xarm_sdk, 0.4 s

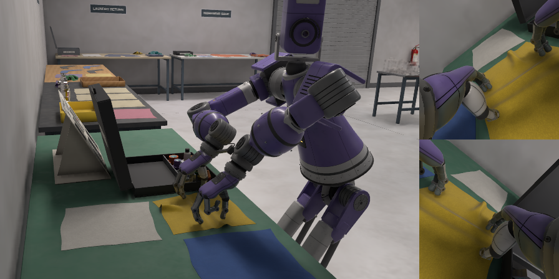R 471 60 24, 0 0 -100, 100 2 0, 46, tips 15 15 125, 23 76 125, 6 77 124, -10 40 65. L 468 236 23, -1 0 -100, -100 -2 1, 54, tips 15 -12 124, 24 -81 125, 6 -82 125, -10 -40 65. Base. Camera 854 1246 556, -33 -90 -27, -94 34 3
right.set_servo_cartesian([470.5, 60.4, 24.0, 180.0, 0.1, 90.9])
right.set_gripper_position(410)
right.move_thumb(15.1, 15.1, 124.7)
right.move_index(23.3, 76.2, 125.3)
right.move_middle(6.1, 76.6, 124.4)
right.move_ring(-9.9, 40.5, 65.0)
left.set_servo_cartesian([467.5, 236.2, 23.5, 179.6, 0.0, -89.1])
left.set_gripper_position(479)
left.move_thumb(15.2, -12.5, 124.5)
left.move_index(23.7, -81.2, 125.2)
left.move_middle(6.4, -82.0, 125.2)
left.move_ring(-10.2, -40.3, 65.4)
base.move(0.0, 0.0, 0.0)

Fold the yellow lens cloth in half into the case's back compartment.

right.set_servo_cartesian([470.4, 60.6, 20.0, 179.9, 0.1, 90.9])
right.set_gripper_position(485)
right.move_thumb(15.1, 12.1, 124.8)
right.move_index(23.5, 82.0, 125.6)
right.move_middle(6.1, 82.1, 125.4)
right.move_ring(-9.9, 40.4, 66.0)
left.set_servo_cartesian([467.5, 236.3, 20.2, 179.6, 0.0, -89.1])
left.set_gripper_position(491)
left.move_thumb(15.3, -11.9, 124.5)
left.move_index(23.7, -82.2, 125.2)
left.move_middle(6.5, -82.4, 125.2)
base.move(0.1, 0.0, 0.0)
